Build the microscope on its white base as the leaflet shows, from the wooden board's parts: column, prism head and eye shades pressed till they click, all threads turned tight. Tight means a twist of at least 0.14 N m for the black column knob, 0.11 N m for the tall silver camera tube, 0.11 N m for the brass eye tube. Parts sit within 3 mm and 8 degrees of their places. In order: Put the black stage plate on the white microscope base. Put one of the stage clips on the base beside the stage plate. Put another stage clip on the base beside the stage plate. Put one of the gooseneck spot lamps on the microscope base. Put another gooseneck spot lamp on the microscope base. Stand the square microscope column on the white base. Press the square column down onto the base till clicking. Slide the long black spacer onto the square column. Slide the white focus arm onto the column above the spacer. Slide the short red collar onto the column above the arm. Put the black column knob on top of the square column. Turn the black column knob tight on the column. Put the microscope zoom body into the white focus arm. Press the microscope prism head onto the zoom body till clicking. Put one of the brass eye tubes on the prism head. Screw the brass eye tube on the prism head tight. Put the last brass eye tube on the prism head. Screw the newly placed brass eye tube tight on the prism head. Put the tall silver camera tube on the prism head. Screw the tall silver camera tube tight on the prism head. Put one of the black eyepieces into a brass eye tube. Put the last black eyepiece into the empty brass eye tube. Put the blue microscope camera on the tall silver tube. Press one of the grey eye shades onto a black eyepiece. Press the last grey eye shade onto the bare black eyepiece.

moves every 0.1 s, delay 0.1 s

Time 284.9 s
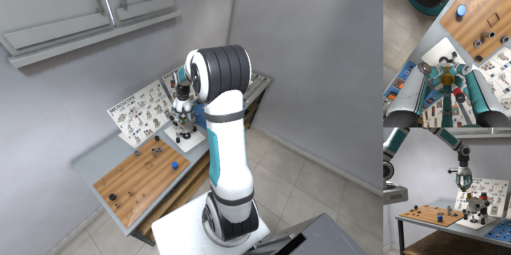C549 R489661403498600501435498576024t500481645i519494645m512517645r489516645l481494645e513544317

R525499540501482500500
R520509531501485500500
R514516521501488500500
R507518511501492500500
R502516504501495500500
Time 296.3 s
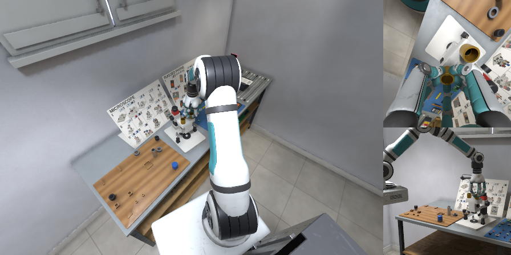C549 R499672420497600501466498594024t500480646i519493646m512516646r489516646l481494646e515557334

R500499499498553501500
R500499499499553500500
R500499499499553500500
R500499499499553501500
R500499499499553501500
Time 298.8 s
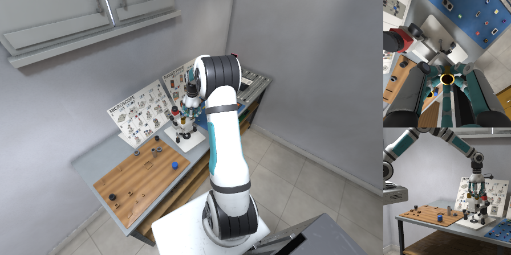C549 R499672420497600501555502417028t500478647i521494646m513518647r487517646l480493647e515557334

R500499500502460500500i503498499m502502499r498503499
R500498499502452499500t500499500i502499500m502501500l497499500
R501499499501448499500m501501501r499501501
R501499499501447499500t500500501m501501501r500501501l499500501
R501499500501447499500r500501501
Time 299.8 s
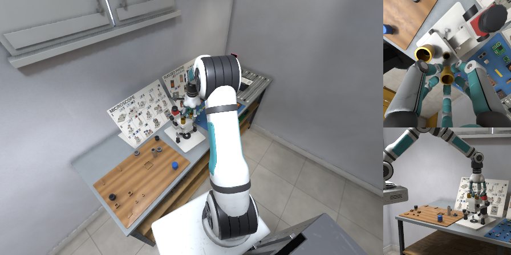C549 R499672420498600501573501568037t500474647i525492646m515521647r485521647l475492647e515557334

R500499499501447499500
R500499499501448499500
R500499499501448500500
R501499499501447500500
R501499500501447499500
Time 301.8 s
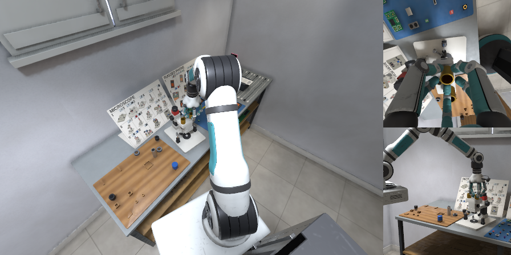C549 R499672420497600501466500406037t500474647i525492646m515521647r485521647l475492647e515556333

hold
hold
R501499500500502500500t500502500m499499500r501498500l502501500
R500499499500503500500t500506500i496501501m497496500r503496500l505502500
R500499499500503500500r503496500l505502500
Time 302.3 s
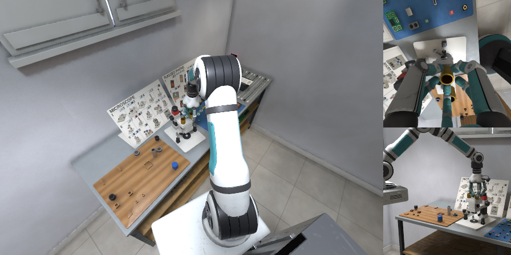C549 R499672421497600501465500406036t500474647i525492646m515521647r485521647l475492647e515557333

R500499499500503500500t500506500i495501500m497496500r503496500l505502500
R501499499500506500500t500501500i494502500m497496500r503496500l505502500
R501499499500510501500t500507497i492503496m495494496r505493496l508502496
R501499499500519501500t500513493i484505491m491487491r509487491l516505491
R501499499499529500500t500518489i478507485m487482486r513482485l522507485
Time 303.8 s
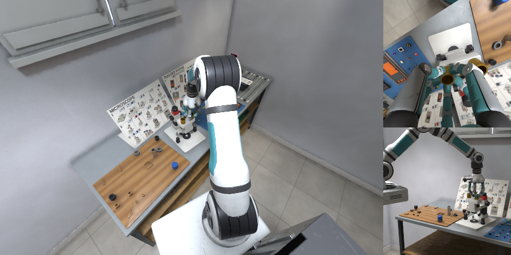C549 R499672420498600502420497559024t500481646i519494646m512516646r489516646l482494646e515556333

R500498499499553501500
R500498499499553501500
R500498499499553501500
R501499500498553501500
R500498500498553501500
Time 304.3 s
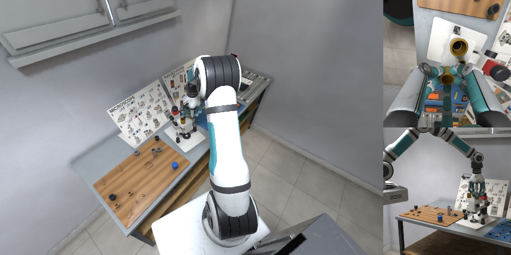C549 R499672420498600501504499600024t500480646i519494646m512516646r489516646l482494646e515557333

R500498499499553501500
R500498499499553501500
R501498499499552501500
R501498499499552501500i480505488m486484487r511483488l520505488
R500498499499553501500
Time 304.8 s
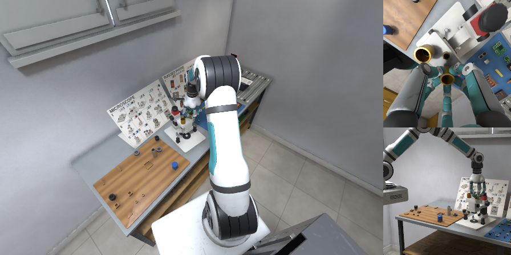C549 R499672420498600501590502544024t500480646i519494646m512516646r489516646l482494646e515557334

R500498499499553501500
R501498499498553501500
R501498499498553501500
R501498499499553501500
R500498499499553501500
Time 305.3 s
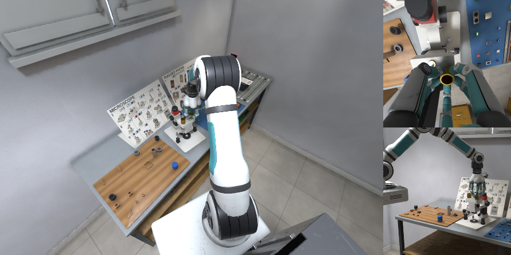C549 R499673420497600500591503458024t500480646i519494646m511516646r488516646l482494646e515557334

R500498499499549500500
R501498499499531500500
hold
hold
hold
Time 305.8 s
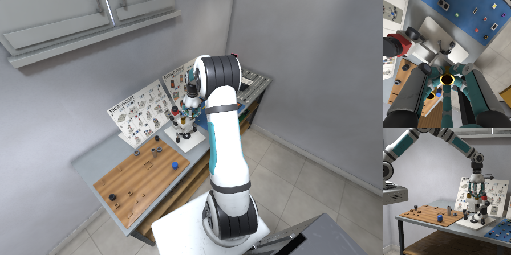C549 R499673420497600501545502411024t500480646i519494646m511516646r488516646l482494646e515557333

hold
hold
R501497499i480504488m488484488l520507488
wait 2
R501497499500499500500t500508496i489502495m494491495r506491495l510503495
R501497499500498500500t500499500i500500501m500499500r500499500l501500500
R501497499501497500500i501500500m500501500r500501500l499500500
R500498499501496500500
R500498499500494500500t500500499i500500499m500500499r500500499l500500499
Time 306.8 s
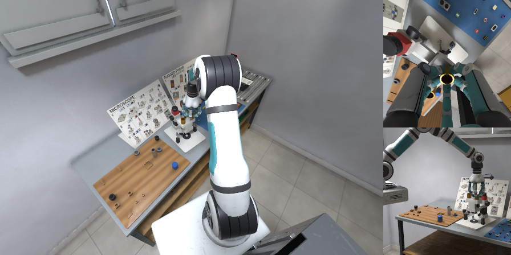C549 R499672420497600501548502412027t500478647i521494647m512517646r487517647l480493647e515556333

R500499499500490500500t500499499i501499499m501500499r500500499l500500499
R501499499500481500500t500496499i504498499m503503499r498503499l496499499
R501499499501471500500t500496500r497504499
R501499499501460500500i502499500m502503500r498503500
R500499499501452500500m501501501r499501501
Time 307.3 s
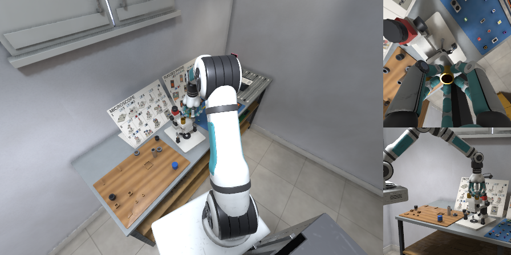C549 R499672420497600501571503430033t500475646i524492646m514520645r486519645l477492646e515556333

R500499499502449500500i500500501r500500501l499500501
R501499499502448499500r500500501
R501499499502448499500
R500499499501448500500
R501500499501448500500
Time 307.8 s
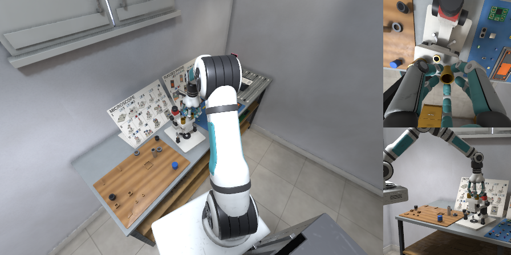C549 R499672420497600501599503515036t500474646i525492647m515521646r485521646l475492647e515556333

R501499500502448500500
R501499500502448499500m500501500
R501499499502448499500
R500499499501448500500
R500499499501449500500
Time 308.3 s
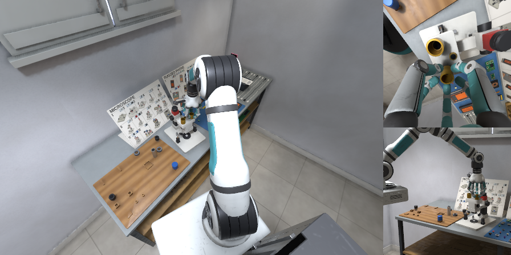C549 R499672420497600501543500590036t500474646i525492647m515521646r485521647l475492647e515557333

R501499499502449499500
R501499499502448499500
R500499499501448500500
R500499499501448500500
R501499499502448499500
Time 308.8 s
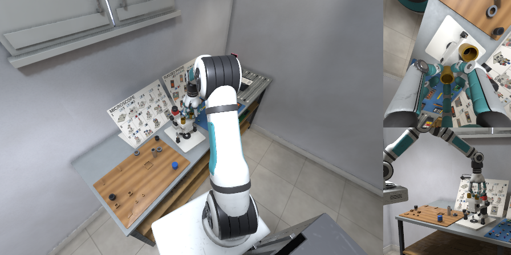C549 R499672420497600500451498587037t500474646i525492647m515522646r485521647l475492647e515557334

R501499499502448499500
R500499499501448499500
R500499500501448500500
R500499499502448500500
R501499499502448500500
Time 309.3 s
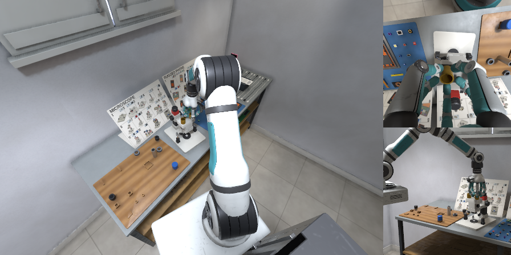C549 R499672421498600500400497509037t500474646i525492647m515522646r485521647l475492647e515557334

R501499499502448499500
R501499499502448499500
R500499499501448500500
R500499499501448500500
R501499499502449500500
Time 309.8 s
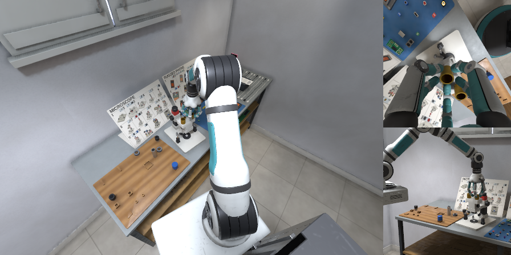C549 R499672420497600501436499423037t500474646i525492647m515522646r485521647l475492647e515557333

R501499499502464500500
R501499499501484500500
hold
hold
hold
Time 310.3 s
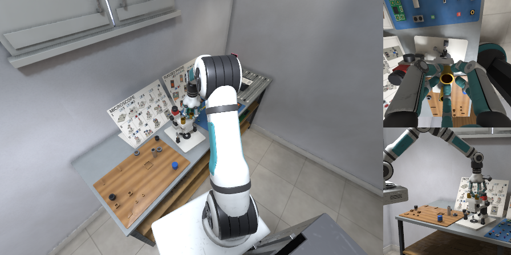C549 R499672420497600501483501401037t500474646i525492647m515522646r485521647l475492647e515556333

hold
hold
R500500500
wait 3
R501499499500501500500t500502500i498501500m500498500r501498500l503501500
R501499499500503500500t500504500i495501500m498496500r503496500l505502500
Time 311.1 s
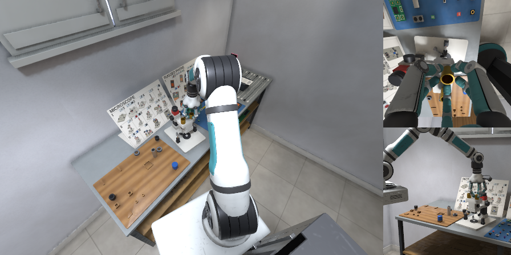C549 R499672421497600501483501401037t500474646i525492647m515522646r485521647l475492647e515557333

R501499499500503500500t500504500l505502500
R500499499500504500500t500504500i495502500m497497500r503496500l505502500
R500499499500506500500t500504500i495502500m497497500r503496500l505501500
R500499499500510500500t500499500i499500499m497497500l501500499
R501499499499519500500t500505497i491503495m495494496r505493495l509502495
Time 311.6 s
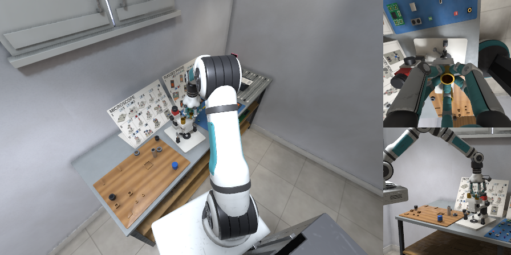C549 R499672421497600501474501403027t500479647i520493648m513518647r488517647l480494648e515557333

R501500499499529500500t500511494i483506490m491487491r510486490l517505490
R501500499499540501500t500514492i480508488m489485489r511484488l520506488
R500499499499548501500t500512494i482507490m490487491r510486490l518505490
R501498499498552501500t500513493i481508488m489486490r511484489l520505488
R501498499498553501500t500514493i479508487m487484489r512483488l522506487
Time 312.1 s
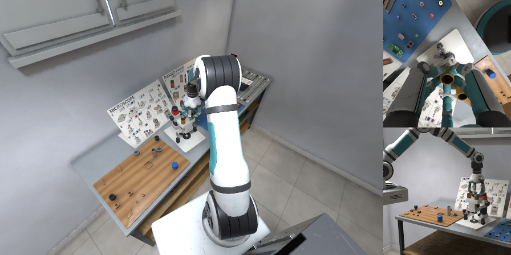C549 R499672420497600501419498441024t500480646i519493646m512516646r489516646l481495646e515557333

R501499499498553501500
R500498499498552500500m487484488l522505487
R500499499498552500500r512482487
R500499499499552501500
R501499499499553501500
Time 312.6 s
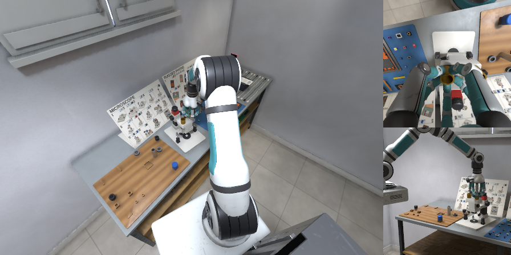C549 R499672420497600501406497534024t500480646i519493646m512516646r489516646l481495646e515557334

R501499499498553501500
R500499499498552501500
R500499499498552501500
R500498499498553501500
R500499499499553501500
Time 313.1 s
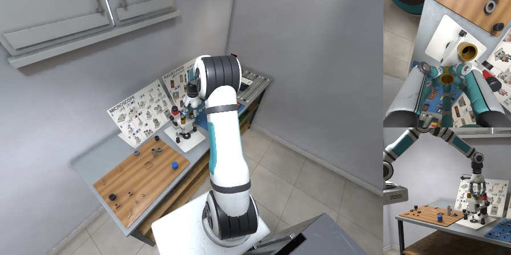C549 R499672420497600501475499597024t500480646i519493646m512516646r489515646l481495646e515557334

R500499499499552501500
R500499499499552501500i479509487m487485488r512483488l522504487
R500499499498553501500
R500499499498553501500
R500499499499549501500
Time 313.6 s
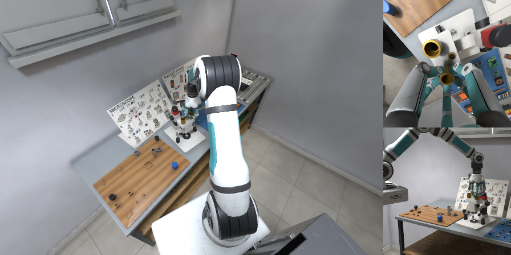C549 R499672420497600501567501574024t500480646i519493646m512516645r488515646l481494646e515557334

R500499499500535501500
R500498499500521501500
R500499499500515501500
R500499500500514500500
R500498499499514500500
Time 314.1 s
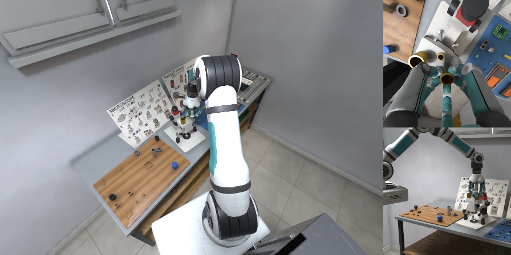C549 R499673420497600502595503532024t500480646i519493646m512516645r489516646l481495646e515556333

R500499499499514501500t500515492r511482488l523502487
R501499500500514501500
R500499500500514500500
R500499499500514500500i480511487m486486489r510482488l523501487
R500498499500515500500
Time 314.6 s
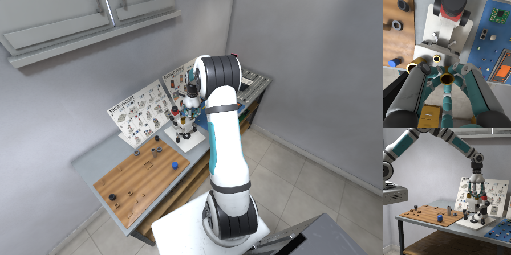C549 R499673420497600501600503504024t500480646i518492646m513516645r490516646l481495646e515557334

R500499500500515500500
R500499500500513500500
R500498500500508501500i480514487m485487489r507480488l524498487
hold
R501499500i481516486m483488488r506479488l524495487
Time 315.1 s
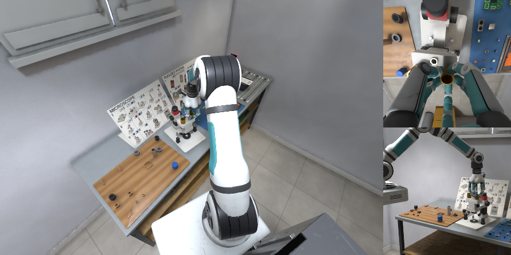C549 R499672420497600501599503487024t500480646i518491646m514515645r491517646l481497646e515557334

hold
Rt500510495i486511491m489490493r506486493l518498492
Rt500503499i496504498m496497498r501495498l505499498
Rt500499500i501500500m500501500r499500500l499500500
R500500500r499500500
Ri501500500m500501500r500500499
Rt500499500i501500500r500500499l500499500
Rt500496500i503499500m502502500r498502500l498498500
Rt500492500i508499500m504507500r494505500l493494499
Rt500494500i508500500m503508500r492505500l492493499
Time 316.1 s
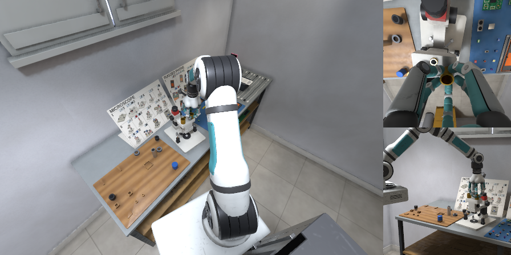C549 R499673421497600501599503486030t500477646i520490647m515517646r490520646l478497647e515557334

Ri506501500m501505500r495503500l495495500
R501497498t500500501i501502500m499501501r498500501l500499501
R501490498
R500483498500499500500t500501500i499501500
R496479496500495500500l501500500
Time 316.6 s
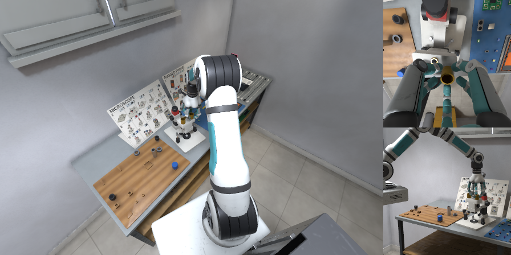C549 R499671420497600501599503486042t500472647i527491646m517523646r483524647l472491647e515556333

R490479492500490499500
R481483486500487499500
R473489480500485500500
R469496476500484500500
R467502475500483500500
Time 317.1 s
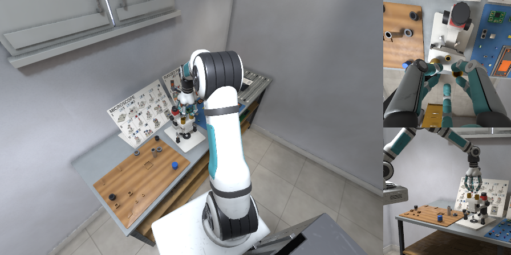C549 R491662415497600501600503505040t500472646i526491646m517522647r483523647l473491647e513551327

R466507475499482499500
R466509475499482499500
R467511475500482500500
R468512475500482500500
R469514476500482500500
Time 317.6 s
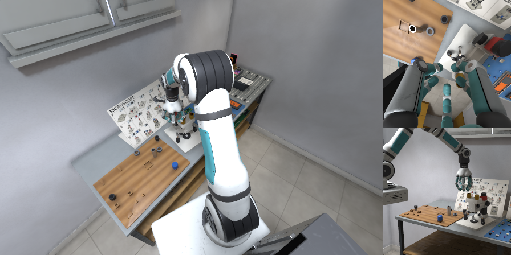C549 R473666402499600500593501537040t500472646i526491646m517522647r483523647l473491647e506549322

R469517477500482500500
R470519477500483500500
R470520478500483500500
R472522478500482500500
R473524479500482500500
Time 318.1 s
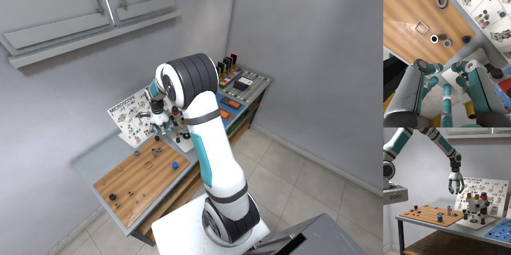C549 R455676390500600500576500565040t500472646i526491646m517522647r483523647l473491647e497551320

R475527481500483501500
R478529483500483501500
R484529487500484500500
R489527491500487500500
R495522495500491500500
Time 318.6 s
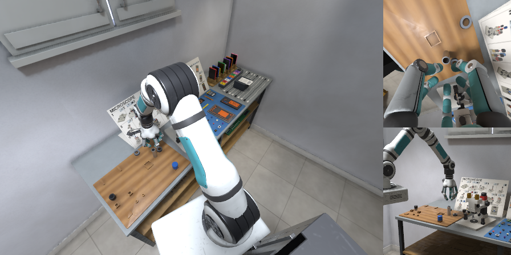C549 R442693380501600500549500587040t500472646i526491646m517522647r483523647l473491647e486559323

R500515498500495501500
R501507499
hold
R501499500
hold
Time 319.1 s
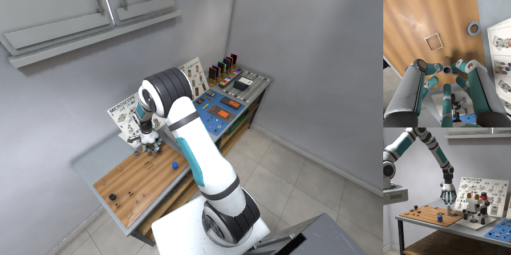C549 R441698379500600500543500590040t500472646i526491646m517522647r483523647l473491647e485561325

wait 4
R502499500
hold
hold
R502500500
R502506499
R502514499
R501520499501500499500
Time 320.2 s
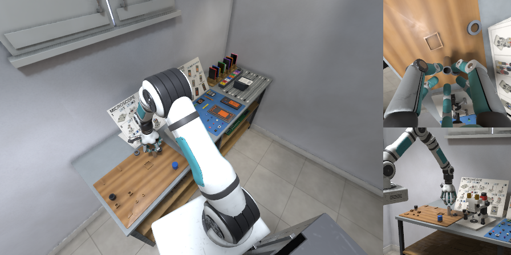C549 R441700379500600500543500590040t500472646i526491646m517522647r483523647l473491647e484562325

R501522500
R501518500
R501512500
R501506499
hold
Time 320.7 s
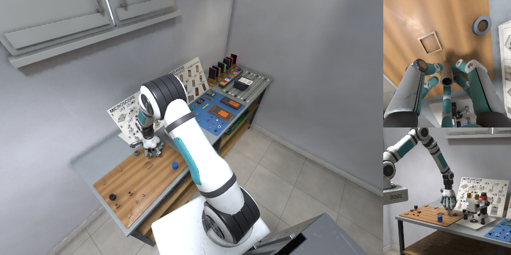C549 R441710379501600500543499590040t500472646i526491646m517522647r483523647l473491647e481568329

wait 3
Rt500503500i497501500m498497500r502497500l504501500
R500500499t500506500i494502500m496494500r504494500l507502500
Rt500509500i491503500m494492500r506491500l510503500
Rt500504500i497501499m498497499r502497499l502501499
Rt500505498i492503496m495494496r505493496l508503496
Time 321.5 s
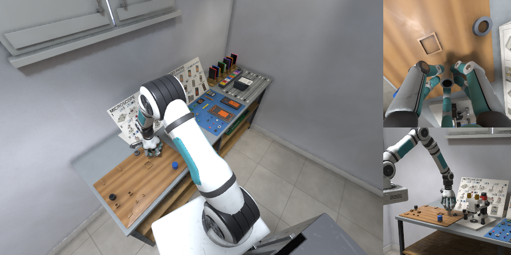C549 R441711379501600501543499590029t500478646i522493647m514518647r487518647l479493647e481568329

Rt500510495i485505493m490487492r509487492l515505492
Rt500515492i479507488m486482487r514482487l522507487
hold
Rm488483488r512484488
hold
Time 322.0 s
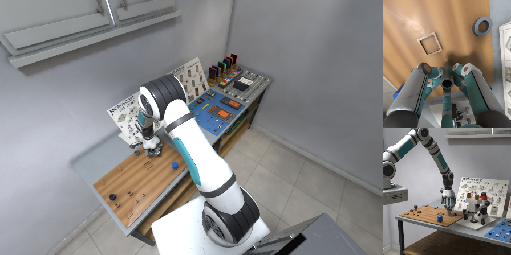C549 R441711379501600501543499590020t500482645i517494645m510514645r490514645l483494645e481568329

R501497500500499501500
R502491500500498501500
R503484501500496500500
R505474503500492500500
R508466506500488500500
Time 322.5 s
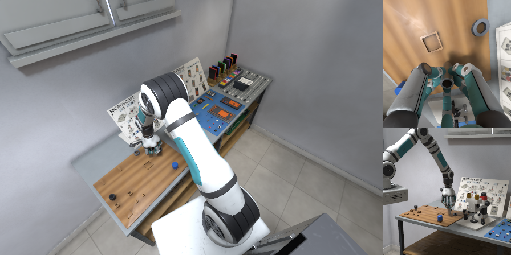C549 R441706379500600501539499592020t500482645i517494645m510514645r490514645l483494645e482566328

R513460511500485500500
R518457514499483500500
R521457516499483500500
R523458518500482500500i481508487m489483488
R524459519500482500500
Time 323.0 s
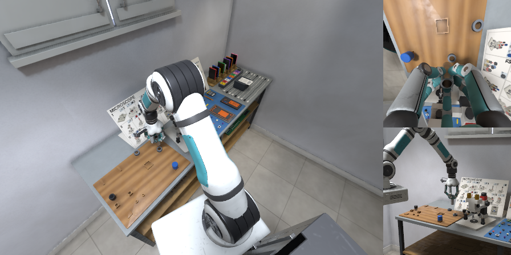C549 R449685386500600500510500599020t500482645i517494645m511514645r490514645l483494645e491556323

R525460520500482500500
R526462522500482500500
R527463523500482500500
R529465523500482500500
R530466524500482500500i481508488r511483489
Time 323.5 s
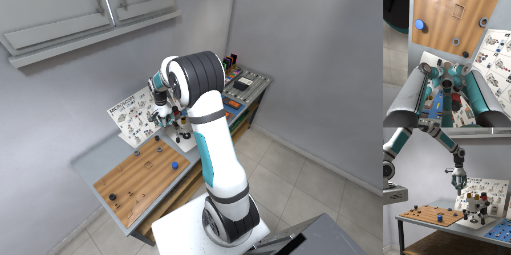C549 R463664398499600500476500597020t500482645i517494645m511514645r490514645l483494645e502549320

R531469525500482500500
R532472526500482500500
R533477527500483499500
R533483527500484499500
R529494523500486500500
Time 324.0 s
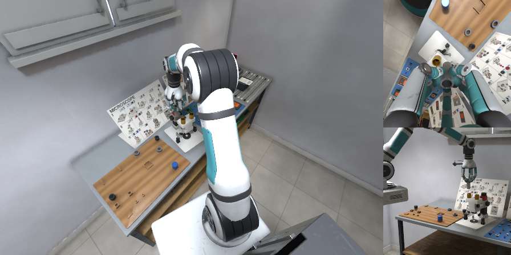C549 R479650412499600499446500584020t500482645i517494645m511514645r489514646l483494645e509548322

R523506518500488500500
R516517513500488500500
R510524507500489500500
R505523503500493500500
R502518500500496500500
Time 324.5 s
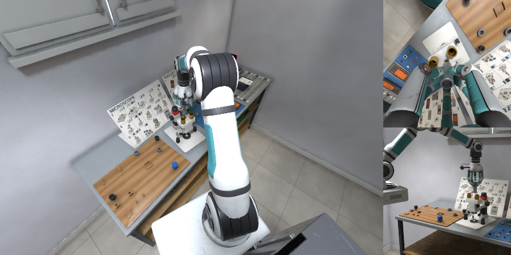C549 R489657420499600498429501570020t500482645i517494645m511514645r489514646l483494645e512553329

R500510499
hold
R500498499501500500500
hold
hold
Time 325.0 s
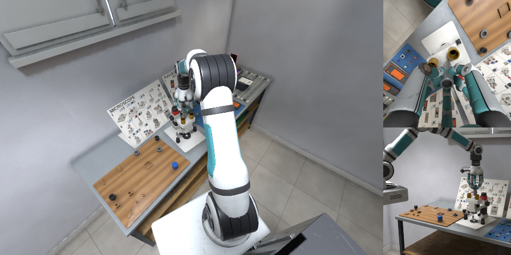C549 R489661420499600499427500569020t500482645i517494645m511514645r489514646l483494645e511555331

hold
hold
hold
hold
Rm490482489r511483488l521505488
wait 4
Rm490482488l520507487
hold
hold
R500501499
R500503499
R501504499
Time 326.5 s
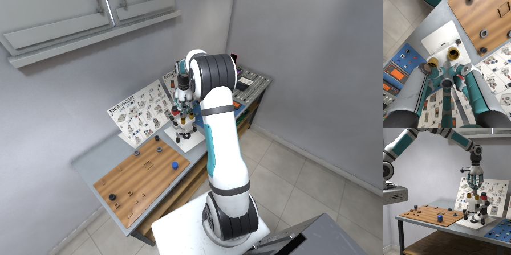C549 R488661420499600499427500569020t500482645i517494645m511514646r489514646l483494645e511555331

R501504499
R501505498
R501505498
R501505499
R501499499
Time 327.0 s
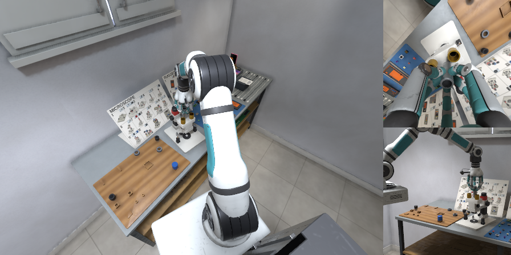C549 R488664420499600499427500569020t500482645i517494645m511514646r489514645l483494645e511555332

hold
hold
hold
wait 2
R500499500
R500499500501500500500
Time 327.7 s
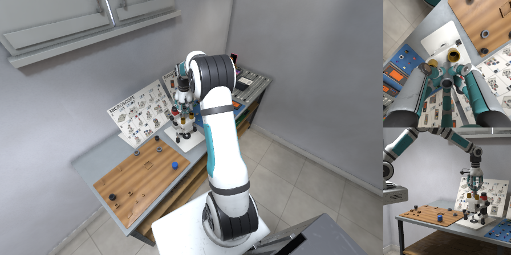C549 R488663420499600499427500569020t500482645i517494645m511514646r490514645l483494645e511555331

R501499500
R501500500t500513493i480509487r511484488l520506488
R501502500
R501503500
R501503499
